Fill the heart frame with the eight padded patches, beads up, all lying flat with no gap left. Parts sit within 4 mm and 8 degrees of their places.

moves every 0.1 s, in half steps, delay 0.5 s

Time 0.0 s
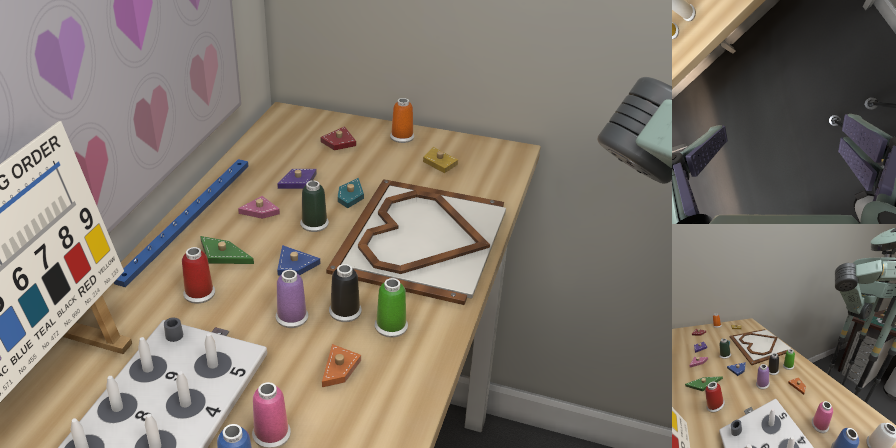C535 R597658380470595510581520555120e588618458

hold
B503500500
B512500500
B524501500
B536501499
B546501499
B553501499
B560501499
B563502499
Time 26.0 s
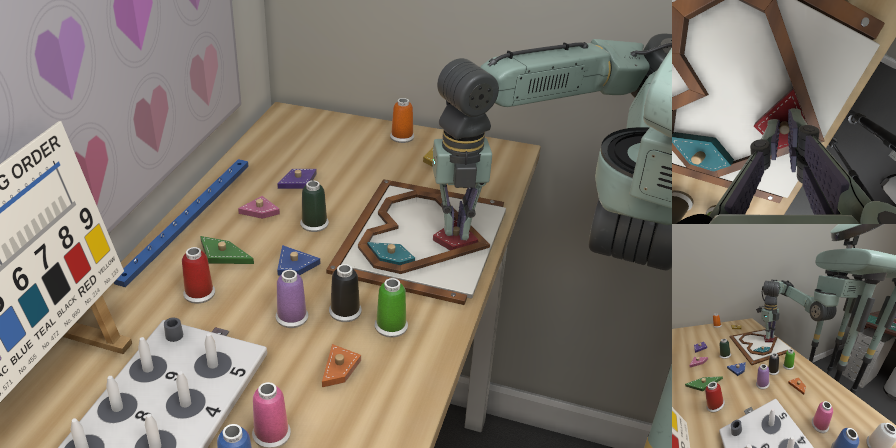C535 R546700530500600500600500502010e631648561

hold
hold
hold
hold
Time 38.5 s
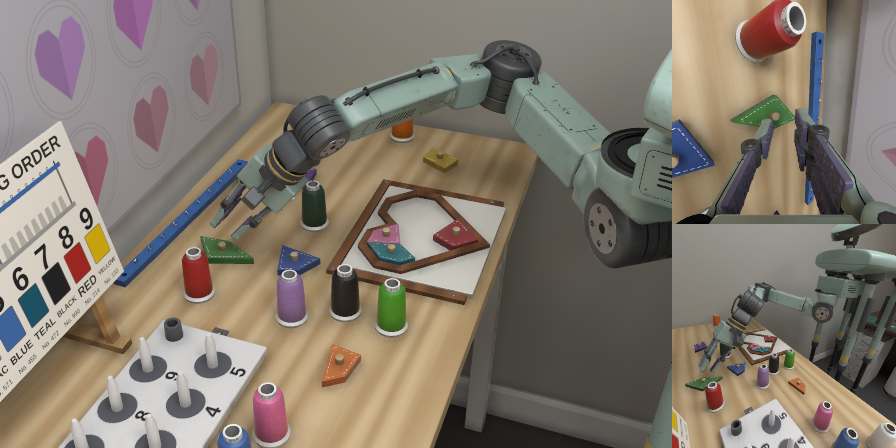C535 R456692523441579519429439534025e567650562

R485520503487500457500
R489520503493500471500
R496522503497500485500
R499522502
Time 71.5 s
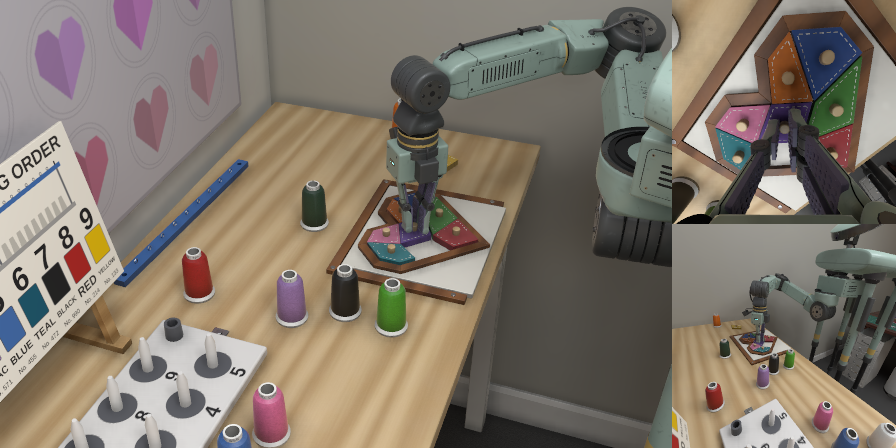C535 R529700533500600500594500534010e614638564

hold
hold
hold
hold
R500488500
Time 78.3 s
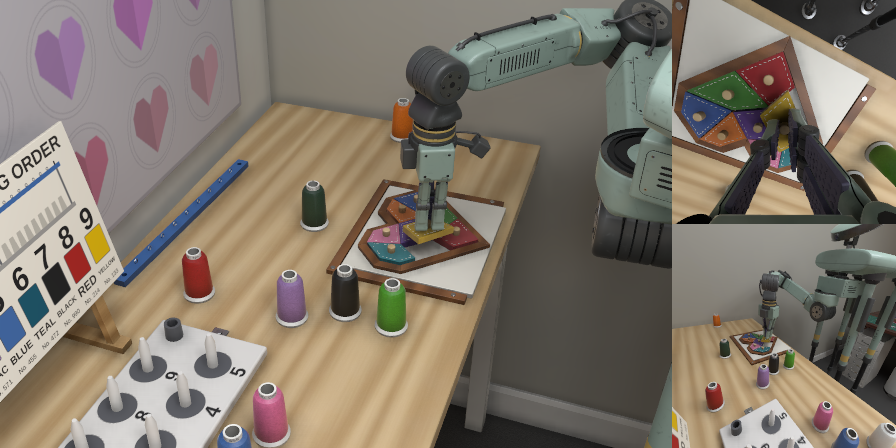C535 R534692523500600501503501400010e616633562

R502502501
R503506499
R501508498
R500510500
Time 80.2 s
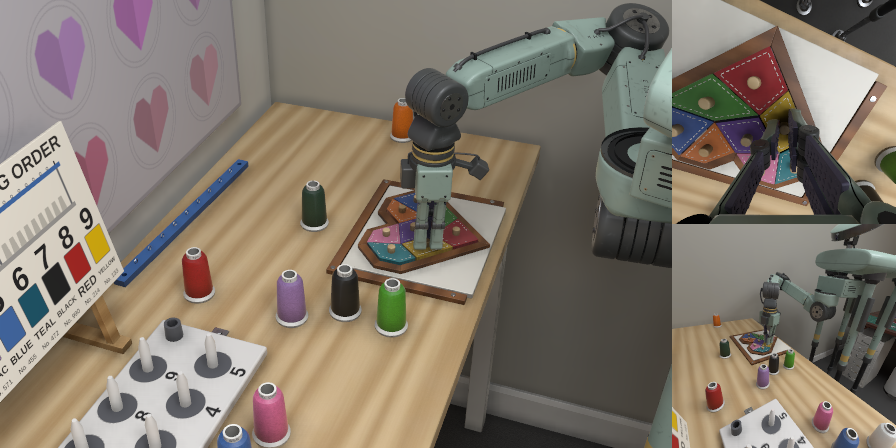C535 R534700522499600500500500400010e615636563

hold
hold
R500490500
R498476499
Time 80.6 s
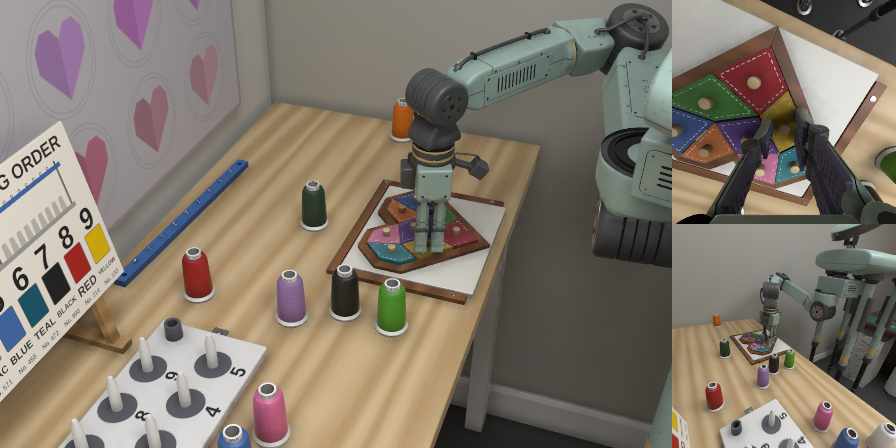C535 R534700522499600500500500400026e615636563

R497456501502500501500
R495438504504500505500e508472489
R488424510510500515500e520466483
R479420514516500525500e527470483
R475430516524500535500e539480482
R478452516527500539500e544494485
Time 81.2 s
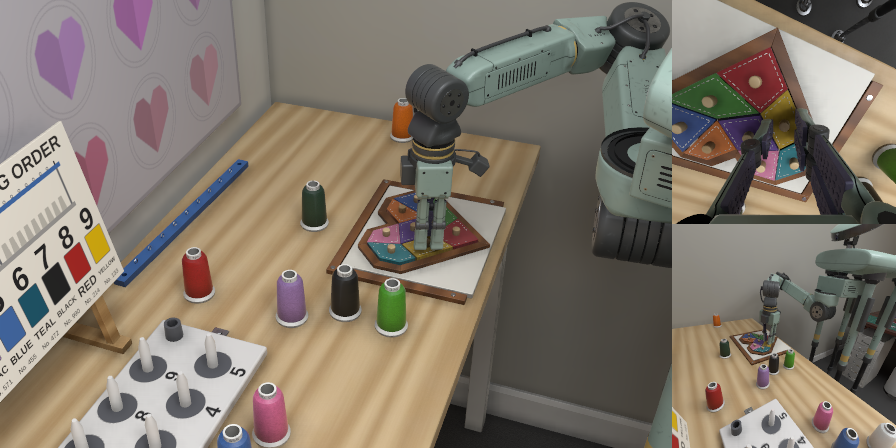C535 R534698522499600500500500400025e615635563

R482470513522500532500e534500491
R486482509512498520500e521502495
R493492505504500509500e510502498
hold
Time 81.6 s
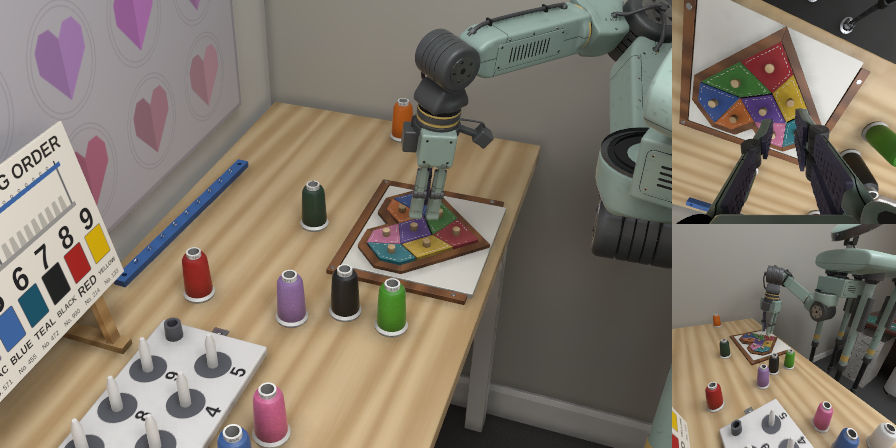C535 R531682524489599508500508400026e618629559

R500500500
hold
hold
hold
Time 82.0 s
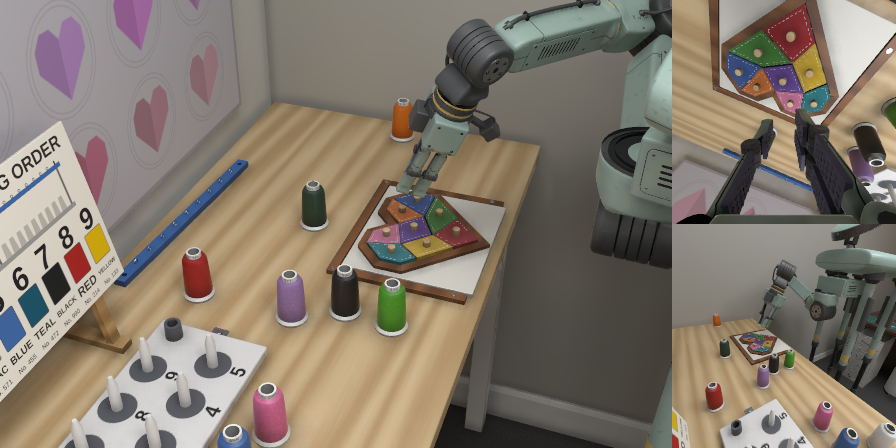C535 R527674526467592522497522403026e625628557

hold
hold
hold
hold
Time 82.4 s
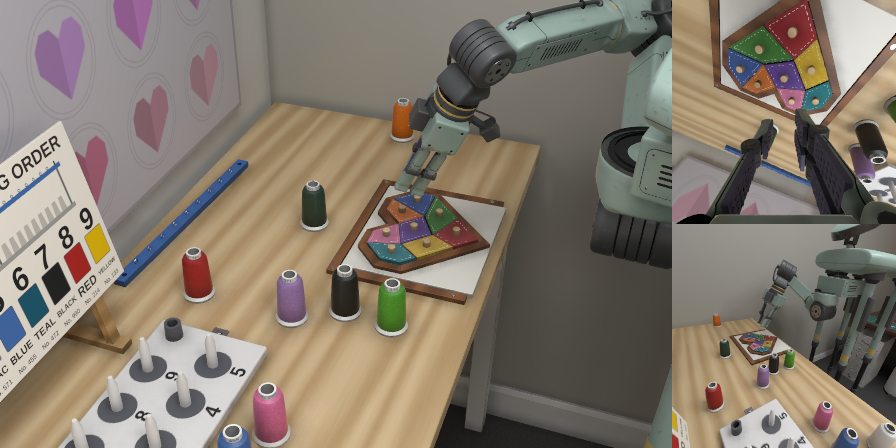C535 R527674527466591522496523403026e626628557

hold
hold
hold
hold
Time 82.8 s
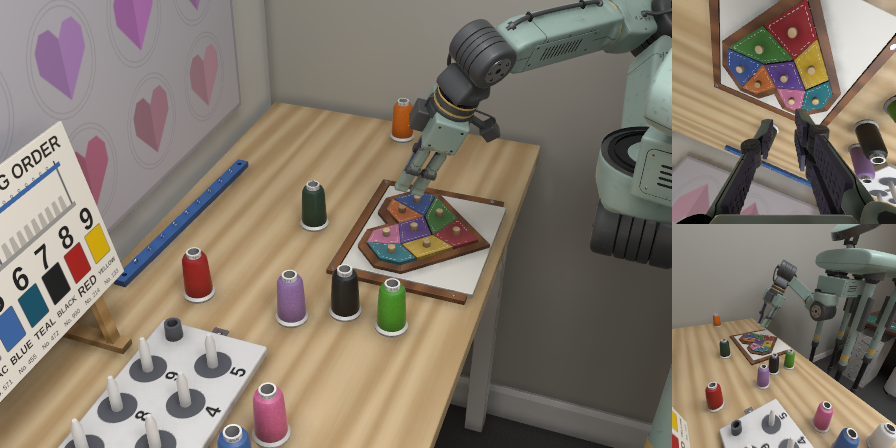C535 R527674527466591522496523403026e626628557

done
